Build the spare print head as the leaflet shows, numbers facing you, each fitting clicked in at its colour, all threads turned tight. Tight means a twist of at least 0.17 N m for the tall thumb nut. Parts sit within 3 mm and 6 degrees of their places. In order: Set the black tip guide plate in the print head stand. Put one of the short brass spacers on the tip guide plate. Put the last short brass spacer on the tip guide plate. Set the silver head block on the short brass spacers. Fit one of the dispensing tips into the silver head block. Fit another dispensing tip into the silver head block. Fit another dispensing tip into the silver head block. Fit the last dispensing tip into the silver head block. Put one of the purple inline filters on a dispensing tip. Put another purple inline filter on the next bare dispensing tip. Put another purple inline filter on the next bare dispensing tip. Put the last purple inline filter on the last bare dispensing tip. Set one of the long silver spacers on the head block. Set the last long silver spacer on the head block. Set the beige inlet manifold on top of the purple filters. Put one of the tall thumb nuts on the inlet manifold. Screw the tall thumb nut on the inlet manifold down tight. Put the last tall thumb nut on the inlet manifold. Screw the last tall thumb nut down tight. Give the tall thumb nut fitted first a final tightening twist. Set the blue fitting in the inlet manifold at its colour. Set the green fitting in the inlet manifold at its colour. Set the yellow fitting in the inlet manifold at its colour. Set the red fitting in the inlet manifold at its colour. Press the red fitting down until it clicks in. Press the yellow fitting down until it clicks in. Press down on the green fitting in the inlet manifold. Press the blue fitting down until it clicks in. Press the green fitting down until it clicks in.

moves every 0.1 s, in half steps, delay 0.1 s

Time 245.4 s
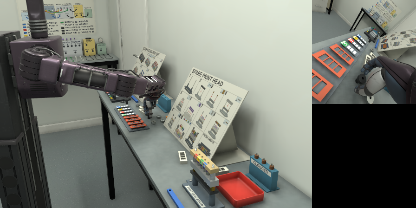C519 R486630599500600499466500594036t512515605i520563606m505563605r492534555l482532550e466571522

Rt500505500i500492500m500495500
Rt500505500i500493500m500495500
Rt500505500i500492500m500495500
Rt500501500i500497499m500495500
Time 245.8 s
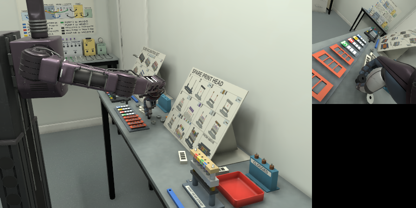C519 R486630599500600499466500594021t512522605i520554606m505557605r492534555l482532550e466571522

Rm500495500
Rm500494500
Rt501509498i499494499m500499499
Rt502517496i499492498m500497498r500500498l500500498
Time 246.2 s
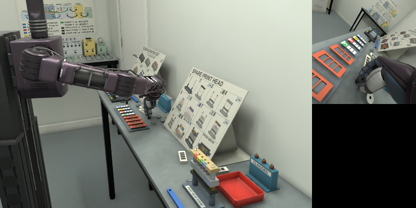C519 R486630599500600499466500594019t512520605i520552606m506552606r492534555l482532550e466571521

Rt502519495i499491498m499496497
R497496500t502516495i498491497m499494497r500500497
R499480499i498490497l501500498
R502460493r500500498
